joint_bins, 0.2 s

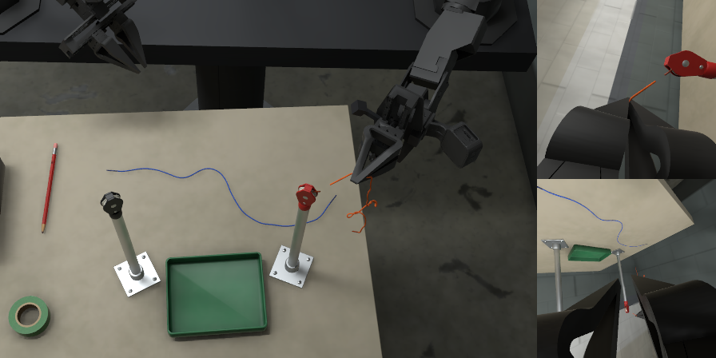R joints 51 -10 138 1 -10 -4, 327 -144 183, 56 68 -48, -79 61 -5, 14. L joints 25 16 95 161 26 -75, 608 179 342, 83 -55 7, 9 0 -100, 0. Camera 1031 22 1178, -45 4 -89, 1 100 4

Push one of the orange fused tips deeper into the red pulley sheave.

128 128 128 128 128 128 53 128 128 128 128 128 128 0
